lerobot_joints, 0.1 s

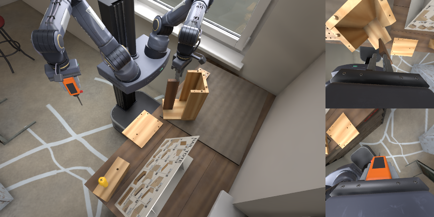R joints 10 -31 -34 101 -32 91 -17, 100 -500 353, 0 0 -100, -50 -86 0, 42. L joints -24 46 43 75 -39 88 71, 394 -111 318, 2 -3 -100, 2 -100 3, 18. Torso joints 589. Base. Camera 653 -682 970, -26 47 -84, 79 60 9
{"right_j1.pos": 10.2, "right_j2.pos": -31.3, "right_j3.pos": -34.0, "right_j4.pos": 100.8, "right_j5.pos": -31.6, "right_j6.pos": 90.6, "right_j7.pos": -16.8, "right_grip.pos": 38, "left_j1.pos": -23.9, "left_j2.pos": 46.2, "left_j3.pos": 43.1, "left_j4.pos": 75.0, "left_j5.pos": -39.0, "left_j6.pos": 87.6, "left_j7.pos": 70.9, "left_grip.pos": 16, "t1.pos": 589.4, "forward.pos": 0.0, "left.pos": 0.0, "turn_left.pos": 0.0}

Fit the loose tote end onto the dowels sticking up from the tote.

{"right_j1.pos": 10.3, "right_j2.pos": -31.2, "right_j3.pos": -33.7, "right_j4.pos": 100.3, "right_j5.pos": -31.5, "right_j6.pos": 91.0, "right_j7.pos": -16.8, "right_grip.pos": 29, "left_j1.pos": -24.4, "left_j2.pos": 47.0, "left_j3.pos": 42.5, "left_j4.pos": 75.0, "left_j5.pos": -39.0, "left_j6.pos": 88.2, "left_j7.pos": 70.9, "left_grip.pos": 16, "t1.pos": 588.2, "forward.pos": 0.0, "left.pos": 0.0, "turn_left.pos": 0.0}
